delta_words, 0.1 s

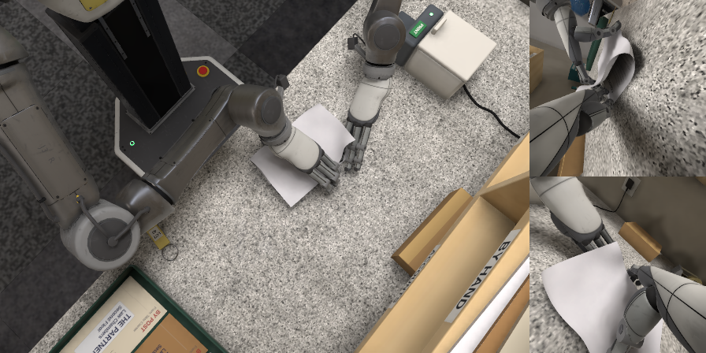R 73 941 260, -4 100 3, 84 5 -53, 104, tips 6 -36 117, 25 137 116, 7 138 117, -12 139 113. L 242 959 332, 41 86 -29, 57 0 82, 37, tips 31 -105 99, 29 -155 104, 5 -162 115, -19 -156 105. Camera 953, -1 97 23, 100 1 0

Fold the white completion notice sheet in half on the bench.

R right 0t500500500m500500500r500500501 L right 0 tipaway 0 open 1t500501502i500500500m500496495r500500500
